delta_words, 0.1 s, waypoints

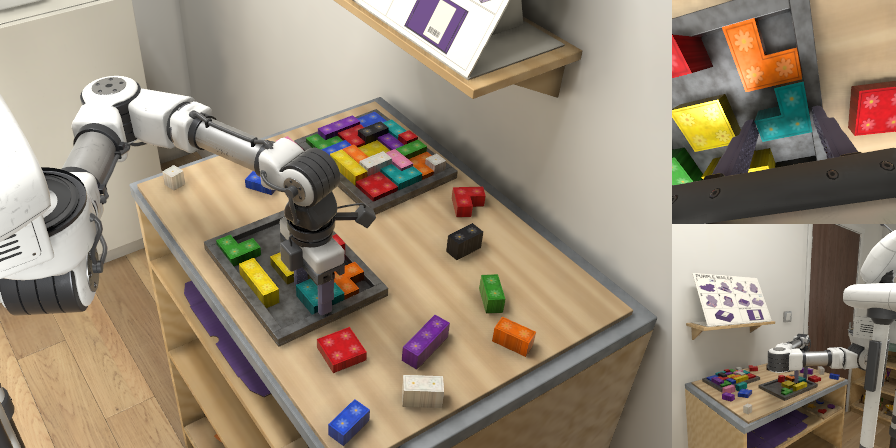R -35 908 889, 0 100 0, 53 0 -85, 62. Base. Camera 953, 0 65 76, 100 0 0

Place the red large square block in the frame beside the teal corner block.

R right 1 up 17 near 2 tipaway 0 B500500500
